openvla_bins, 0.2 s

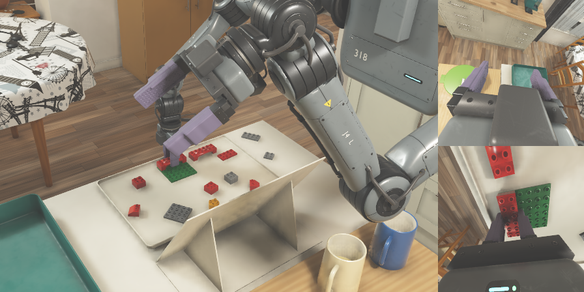R -155 44 1630, -3 83 56, 57 48 -67, 30. L -78 -35 664, -78 63 6, -47 -64 61, 94. Base. Camera 984, 3 -83 -56

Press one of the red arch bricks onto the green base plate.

128 128 128 128 128 128 124 128 128 128 128 128 128 255 128 128 128
